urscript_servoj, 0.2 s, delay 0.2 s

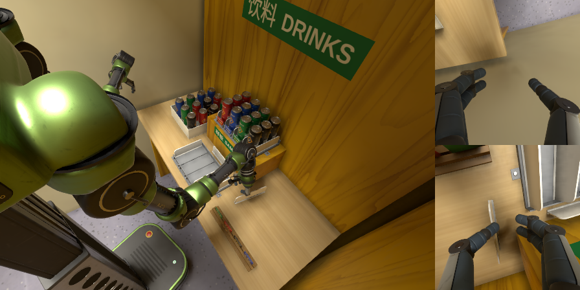R joints 3 13 81 -30 -105 -73, 532 -275 104, 6 14 -99, 41 90 15, 28, tips 0 -23 145, 12 22 147, -12 22 147. L joints 34 26 79 -40 -103 -73, 515 601 212, 19 18 -97, -82 58 -5, 72, tips 0 45 146, 12 -44 146, -12 -44 147. Torso joints 813. Base. Camera 45 -471 1010, 52 38 -77, 65 -76 6
servoj([0.0482, 0.2253, 1.4211, -0.5183, -1.8311, -1.2766]) # right
rq_move(199) # right
set_thumb([0.000, -0.023, 0.145]) # right
set_index([0.012, 0.022, 0.147]) # right
set_middle([-0.012, 0.022, 0.147]) # right
servoj([0.5882, 0.4515, 1.3709, -0.7067, -1.7981, -1.2755]) # left
rq_move(108) # left
set_thumb([0.000, 0.045, 0.146]) # left
set_index([0.012, -0.044, 0.146]) # left
set_middle([-0.012, -0.044, 0.147]) # left
set_torso([0.813])
set_base([0.000, 0.000, 0.0000])

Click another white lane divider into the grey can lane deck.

servoj([0.1225, 0.2516, 1.3715, -0.5320, -1.7794, -1.3120]) # right
set_middle([-0.012, 0.023, 0.147]) # right
set_middle([-0.012, -0.044, 0.146]) # left
set_base([0.000, 0.000, 0.0002])
